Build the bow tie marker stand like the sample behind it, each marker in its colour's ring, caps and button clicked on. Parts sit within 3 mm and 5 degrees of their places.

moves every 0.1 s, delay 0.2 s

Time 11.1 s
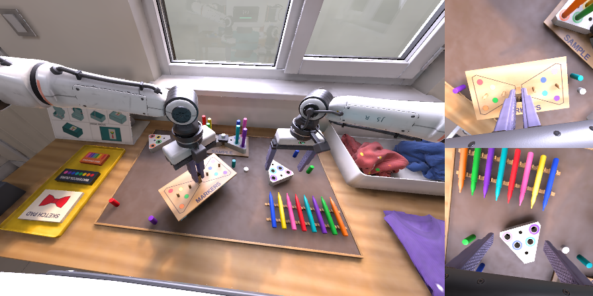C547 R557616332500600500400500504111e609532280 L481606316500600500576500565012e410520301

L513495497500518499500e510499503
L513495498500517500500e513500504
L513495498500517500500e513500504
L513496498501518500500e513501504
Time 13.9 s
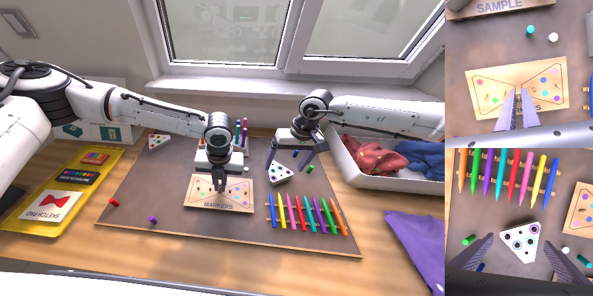C547 R557615332500600500400500504111e609532280 L498620314500600500599500490012e427529307

hold
L500499499500500500540
L500499499500500500540
L500499499500500500540
L499500499500500500540
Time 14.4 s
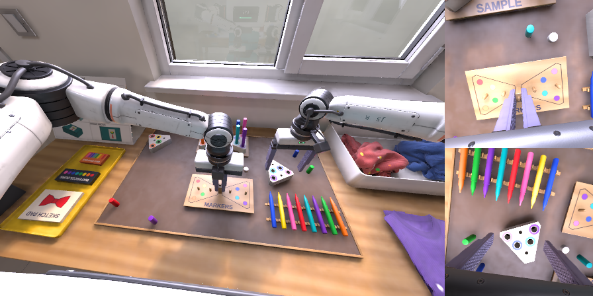C547 R557615332500600500400500504111e609532280 L498620314500600501599500490012e427529308

L498502499499500500540
L499502499499500500540
L500501499500500500533
hold
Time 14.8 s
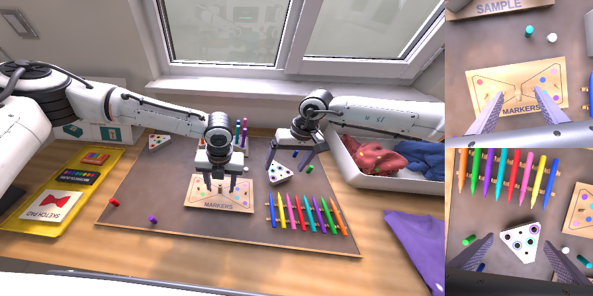C547 R557616332500600500400500504111e609532280 L498620314500600500599500490079e427529308

R500498500 L499499500
R500493500502499500500 L496491503
R500488500505499500500 L492483506500498500500e492487497
R500490500509500499500e509489491 L483483513501493500500
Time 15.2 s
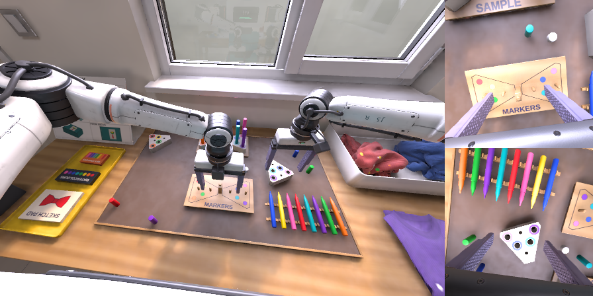C547 R557615332500600500400500504111e609532280 L498620314500600501599500490112e427529308

R500497499511500499500e510492490 L474487520501488500500
R499505499509499500500 L470492523501484500500
R499510499506499500500 L472495523502483501500
R500508500503500500500 L473497522502483501500
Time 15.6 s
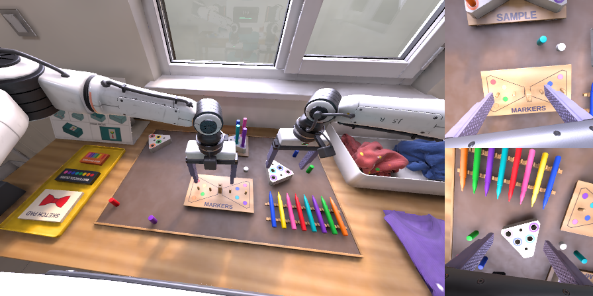C547 R557612332501599512400500503111e613529277 L491613320500600502600500499112e420524306

L472498522502482501500
L472499522502482501500
L473499521502482501500
L473499521502482501500e490496495
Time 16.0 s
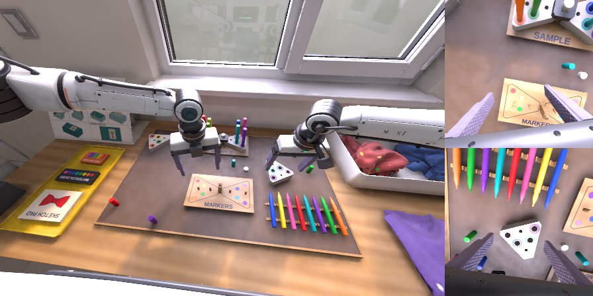C547 R557615332501598518400500503111e614530275 L479611329499600504597500526112e411524303

L473499521502483501500
L473500522502483501500
L473501522501482501500
L473500522501482502500
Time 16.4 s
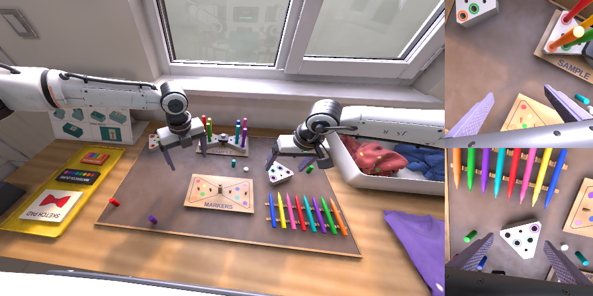C547 R557615332501598517400500503111e614530275 L466611340496600507585500553112e404524300

L473499521502482502500
L473500521502483502500
L472500521501483502500
L473500521501482502500e501498500
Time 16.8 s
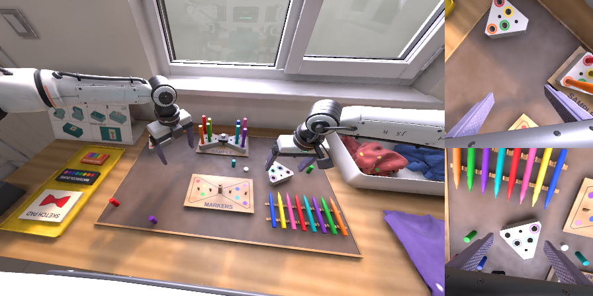C547 R557615332501598517400500503111e614530275 L455611348493600507569500572112e403525299

L473500521502482502500
L473500522502483502500
L473501522501483502500
L473501522501482502500
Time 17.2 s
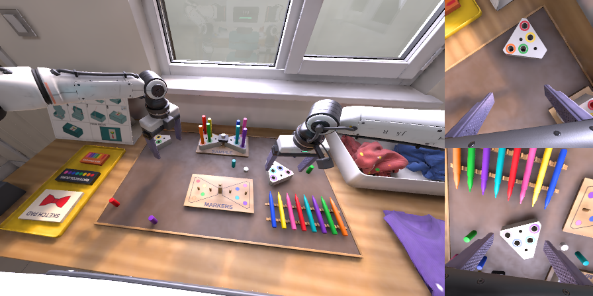C547 R557615332501598517400500503111e614530275 L443611357489599506548500588112e403525299

L473501522501483502500
L471502523501484502500
L470502524501486502500
L476506519500492501500
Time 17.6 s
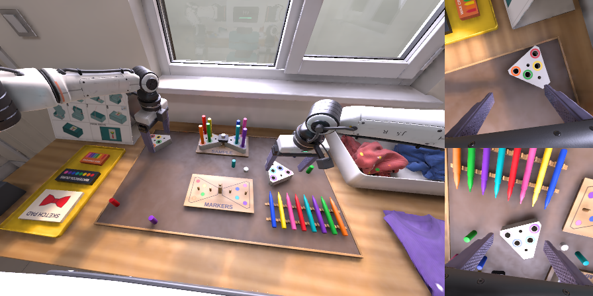C547 R557615332501598517400500503111e614530275 L431612367485599503523500597112e406528301

L483509513500497501500
L491506507
hold
hold
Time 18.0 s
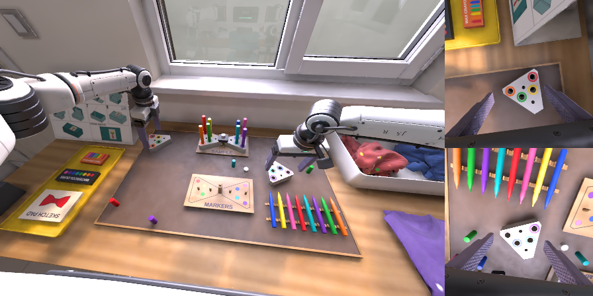C547 R557615332501598517400500503111e614530275 L421614375483599501509501600112e411533304

L500500500
hold
hold
hold
L500501501
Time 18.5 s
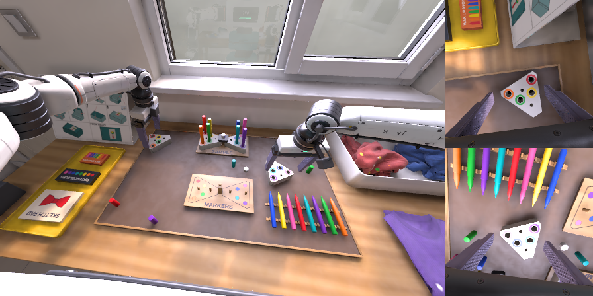C547 R557615332501598517400500503111e614530275 L420615376483598501509500600112e412533304

hold
hold
hold
R500507500
R500515500
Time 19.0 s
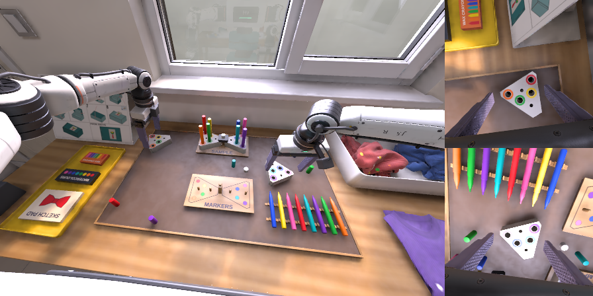C547 R557615332501598517400500503111e614530275 L420615376483598501509500600112e412533304

R500522500
R500525500
R500520500
R500513500
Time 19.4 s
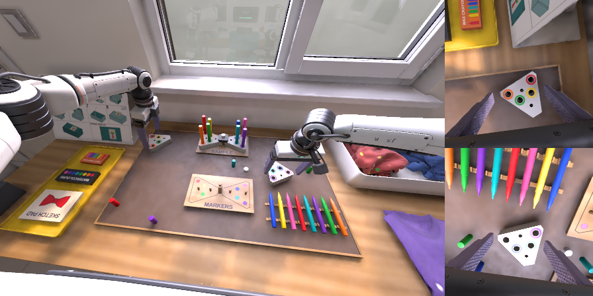C547 R557622332501599517400500503111e614533276 L420615376483598501509500600112e412533304

R500506500
hold
hold
R500500500500500500472
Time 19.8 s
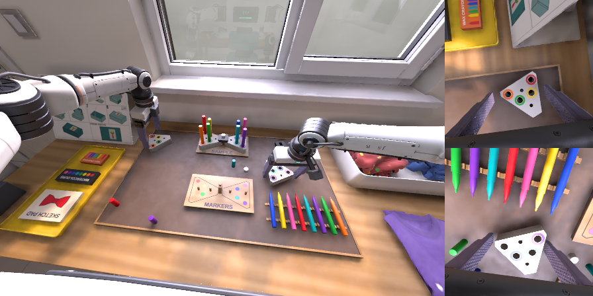C547 R557627332501598517400500503111e613536277 L420615376483598501509500600112e412533304

hold
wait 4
R500498500
R499490499500499500500
R498480499500496500500
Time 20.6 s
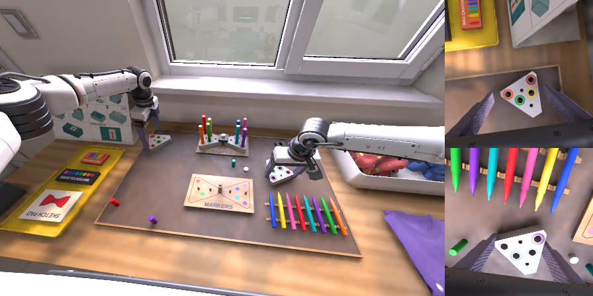C547 R557627332501598517400500503095e613536277 L420615376483598501509500600112e412533304

R494477497500491500500
R490478496500487500500
R486482494500484500500
R483485492500483500500
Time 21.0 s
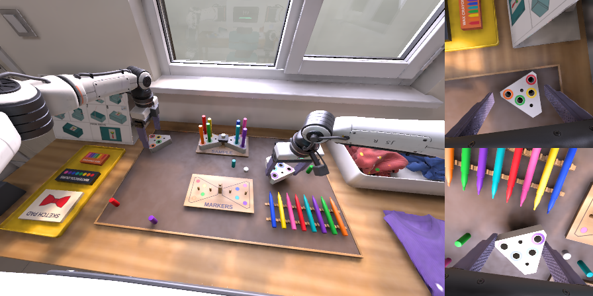C547 R556620331499598517400500496095e614533276 L420615376483598501509500600112e412533304

R480489491500483500500
R479493490500483500500
R478495489500483501500
R478496489500483501500
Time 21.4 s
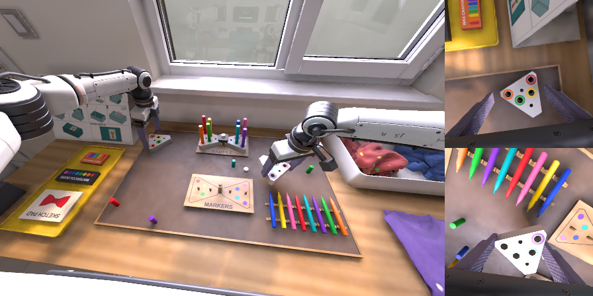C547 R549614328495598517404500471095e613530276 L420615376483598501509500600112e412533304

R478498490500483500500
R478499490500483500500
R478500490500483500500e490497508
R478500489500483501500
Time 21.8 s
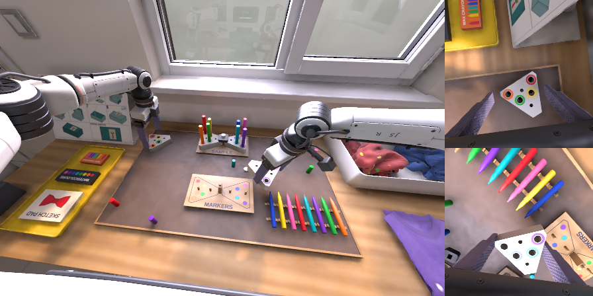C547 R539612323491598515415500448095e610530279 L420615376483598501509500600112e412533304

R478500489500482501500
R478500489500482500500
R477501490500484500500
R478502490500485500500
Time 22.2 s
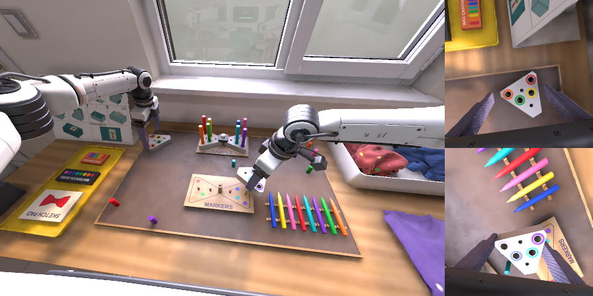C547 R530612319487598512432500427095e606530282 L420615376483598501509500600112e412533304

R482506491500490500500
R486509493500495501500
R492507496500498501500
hold
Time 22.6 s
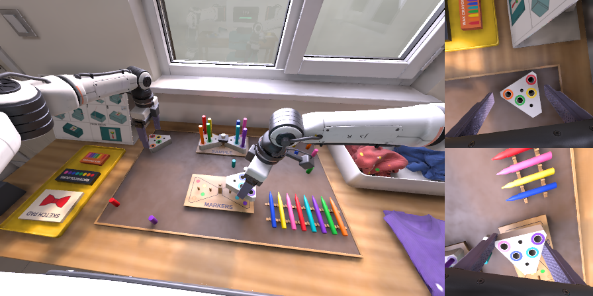C547 R521614315485598509449500414095e601531286 L420615376483598501509500600112e412533304

hold
hold
R500504500500500499500 L500507500
R499508500 L499514500
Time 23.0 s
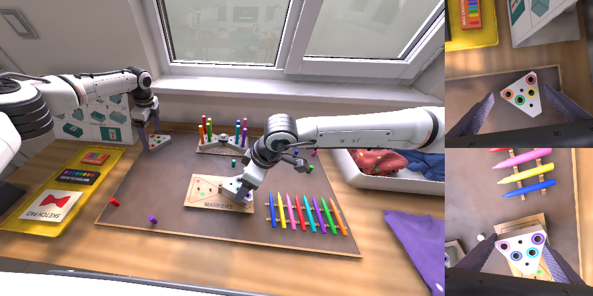C547 R519616313484598509450500413095e599532287 L420615376483598501509500600112e412533304

R499509500 L499522500e504508502
R500507500 L500525500
R501507500 L501519500
R500509500 L500512500
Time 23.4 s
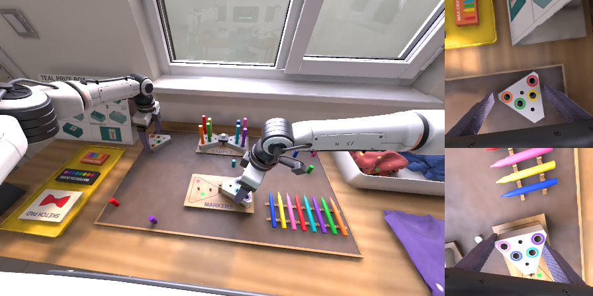C547 R519619313485599509451500413095e598533287 L420622376483598501509500600112e413536304

R500509500
R500508500 L500502500
R500505500
R500503500
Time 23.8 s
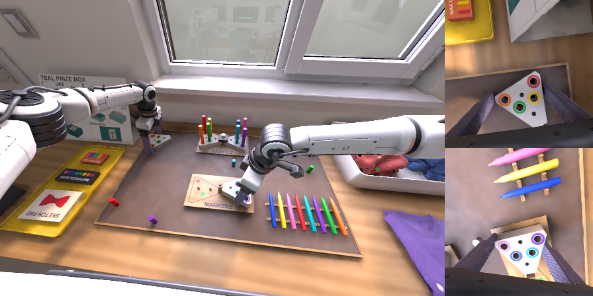C547 R519622313485599509450500413095e598535288 L420626376483598501509500600112e414539305

hold
hold
R500500500500500500510 L500500500500500500472
R500500500500500500506
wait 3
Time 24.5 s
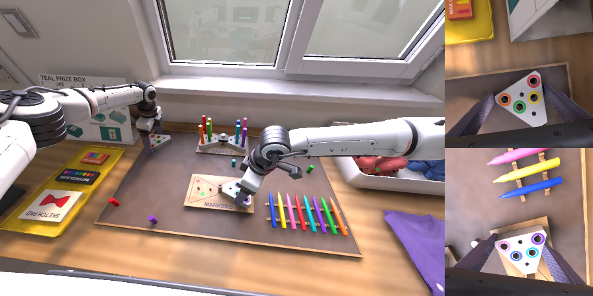C547 R519623314485599509450500413095e598536288 L420626376483598502509500600112e414539305

hold
hold
hold
R500495500 L500494499
R500485500 L502483498
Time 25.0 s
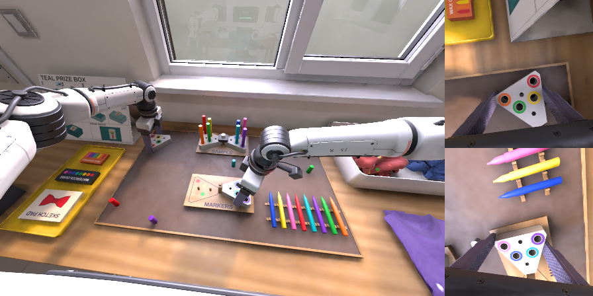C547 R519623314485599509450500413101e598536288 L420626376483598502509500600095e414539305

R505478498499502498500 L509475491500502500500
R512477495498505496500e504481497 L520472480500504500500
R517482493496509495500 L529476470500506500500
R518491492495512493500 L534483464500508499500e482479490
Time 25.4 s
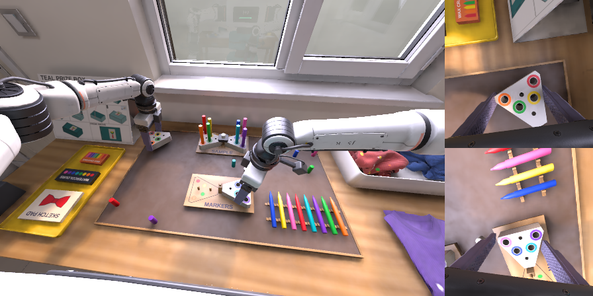C547 R520617313487599508449500414101e599533287 L423619373482598502511500599095e411535304

R518497492494513492500 L536490461499509499500e488482492
R518498493493514492500 L536494461499509500500
R518499492492514492500 L537497461499508500500
R517500492492514492500 L538499460499508499500
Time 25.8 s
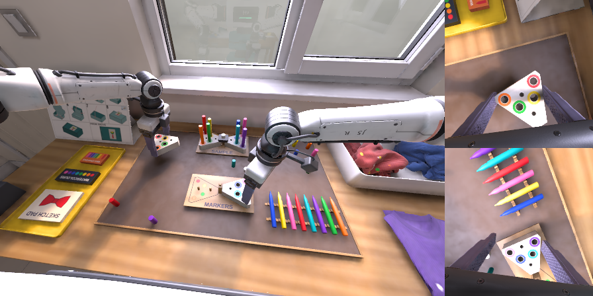C547 R528613310498600502434500425101e599528287 L438613357483598505523499597095e403525299

R517500493492514493500 L538499460499509499500
R518500493492514494500 L538500460499509500500e510494504
R518500492491514494500 L538500461499509500500e514493506
R518500492491514494500 L537500461499508500500e516495507
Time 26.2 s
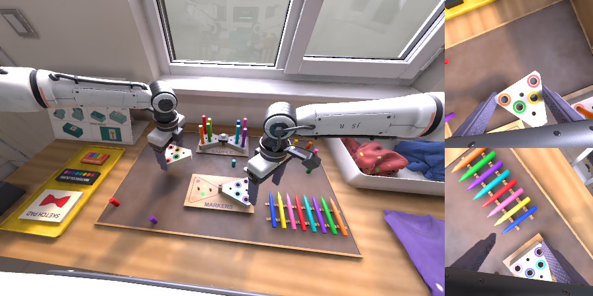C547 R536613306508599489419500441101e598527287 L454612340484598507536499593095e403523299

R517500493491514495500 L536501462499508499500e519497508
R518500493490514496500 L535502462499507499500
R518500493490514496500 L530504468499505500500
R518501492490514496500 L521508478499503500500
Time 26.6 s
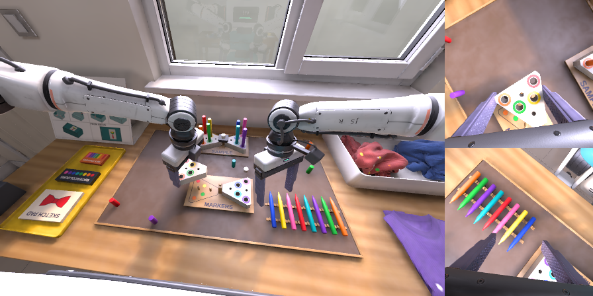C547 R543613303512596473409500460101e599528287 L470613323485598508547500588095e410520302

R518501493490514497500 L512508488
R518500493490514498500 L505504495
R517500492490514498500
R517501492490514498500
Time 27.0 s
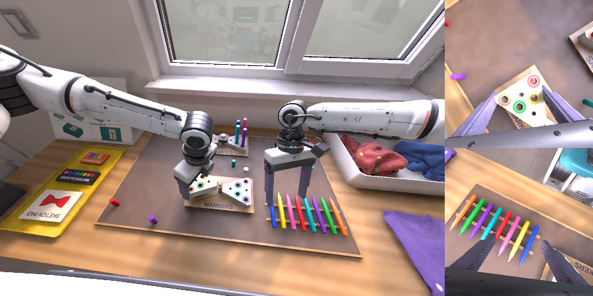C547 R552613300507589455401499483101e603531285 L478616315485599508550501586095e418522305

R518502493490513499500
R519502492490513500500
R518504492492511500500
R515508493495507500500e508504494
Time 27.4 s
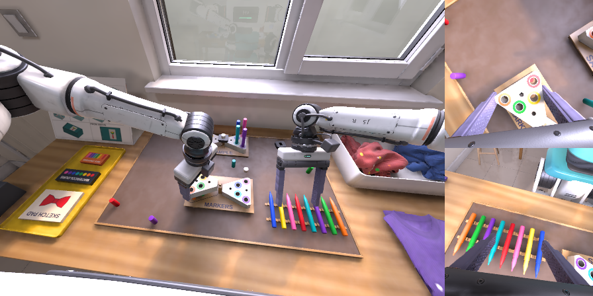C547 R559613297499582443400500501101e606534283 L478616315485599508550501586095e418522305

R511508496
R505504499499500500500
hold
R499500500500500500500
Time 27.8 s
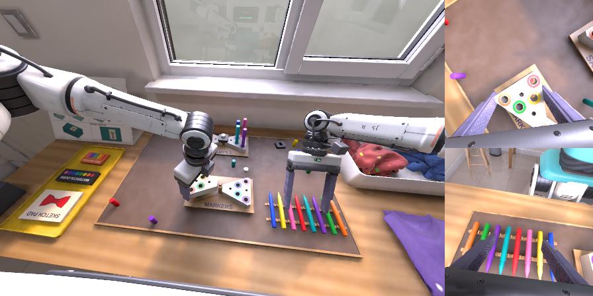C547 R565616294493578438401500510101e610536280 L478616315485599508550501586095e418522305

hold
R500500500500500500460
R500500500500500500460 L500500500
R500500500500500500460
R500500500500500500460
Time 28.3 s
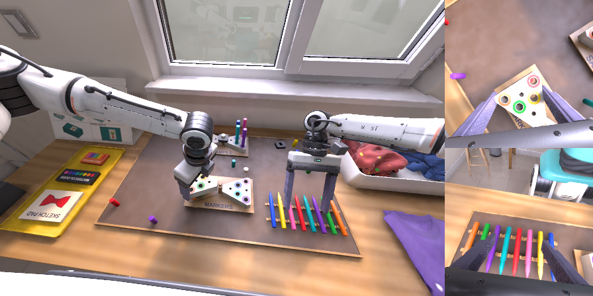C547 R565616294493578437401500510101e610536280 L478616315485599508550501586095e418522305

R500500500500500500460
R500500500500500500460
R500500500500500500464
hold
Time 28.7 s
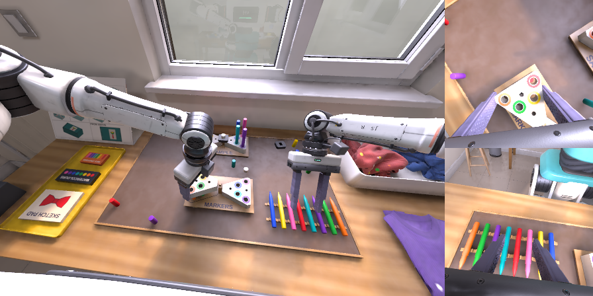C547 R564616294493578437401500510055e610536280 L478616315485599508550501586095e418522305

hold
hold
R500503500 L500502500
R500510499 L501506500
R499516499 L501508500
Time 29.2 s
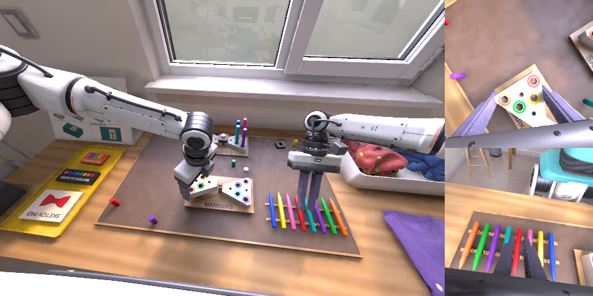C547 R565616294493578437401500510019e610536280 L478616315485599508550501586095e418522305

R499521499 L500508500
R500519500 L500508500
R501514500 L500509500
R500508500 L500509500
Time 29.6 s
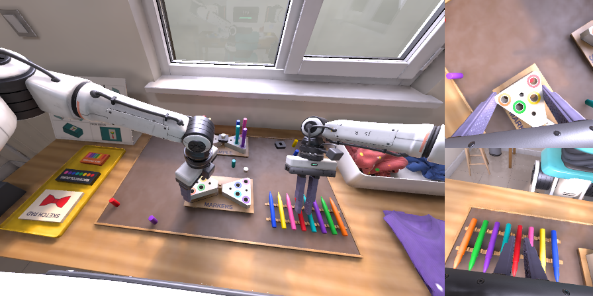C547 R564624294494577437401500510019e608541281 L478619315485599508550501586095e419524305

L500508500
R500501500 L500506500
L500504500
hold
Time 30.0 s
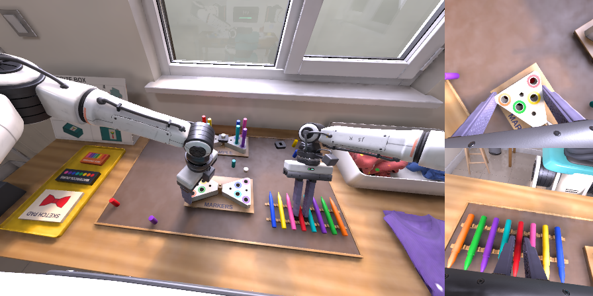C547 R564627294493577437401500510019e608542281 L478623315485599508550501586095e419526306

hold
R500500500500500500481 L500501499500500500510
L500501499500500500506
hold
